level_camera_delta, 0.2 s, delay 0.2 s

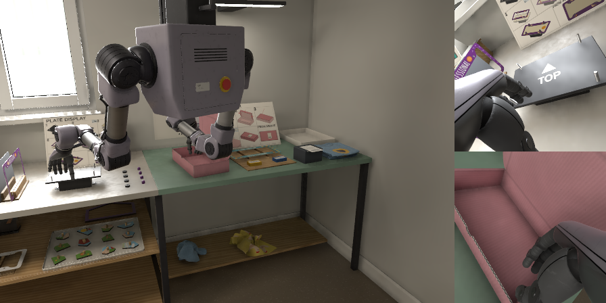R -179 485 1640, -15 98 -9, 61 17 77, 26, tips 15 26 124, 22 67 125, 5 67 125, -13 68 122, -33 69 110. L -703 502 1386, 0 100 0, 68 0 -73, 96, tips 15 12 123, 26 -105 124, 5 -106 125, -16 -106 122, -40 -102 103. Base. Camera 610, -1 29 96, 100 2 0

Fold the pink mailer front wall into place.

R446499557495543501499t500500500i500500501m500500500r500499500l500500500 L500500500500500500500 B500500500
